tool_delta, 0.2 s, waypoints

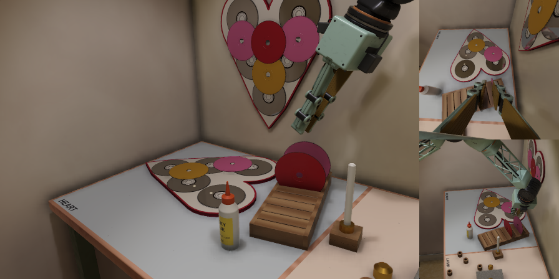R 214 226 747, -38 88 29, 75 11 65, 20. Camera 411, -2 32 95, 100 6 0

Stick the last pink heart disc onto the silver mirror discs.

R488512496501493481500
